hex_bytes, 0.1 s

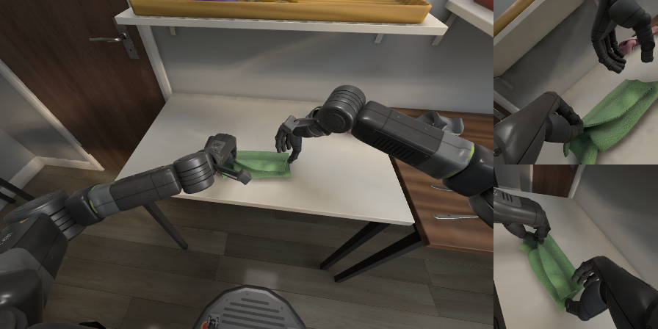R 109 441 390, -9 99 -14, -40 9 91, 35, tips 15 22 124, 21 72 125, 4 72 125, -13 72 121, -27 75 109. L -52 473 408, 11 92 37, -25 39 -89, 0, tips 14 -40 125, 20 -49 125, 4 -51 125, -13 -47 121, -27 -49 110. Base. Head 8 46. Camera 535, -1 78 62, 100 1 0

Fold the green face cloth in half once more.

800800800800800800A318008008008008008008008008008008008008008008007F87EE7C27AB81380FFFF800800800800800800800800800800800800800800800800800800800800
